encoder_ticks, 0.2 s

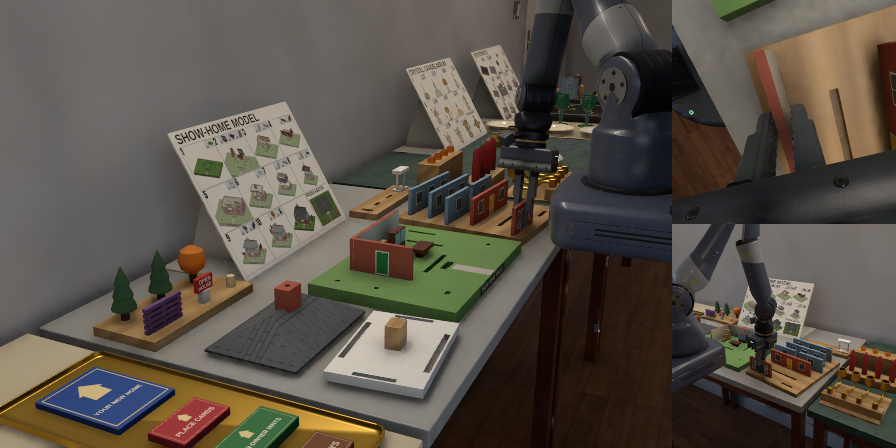R joints 41 45 121 22 21 33, 278 -152 69, 1 17 -99, 100 -10 0, 15. Torso joints 590. Base. Camera -65 1354 509, 44 -84 -30, -89 -46 -1
2520,2562,3427,2303,2287,2420,15,590,0,0,2048

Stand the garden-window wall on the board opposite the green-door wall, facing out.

2520,2572,3426,2312,2278,2409,15,591,0,0,2048
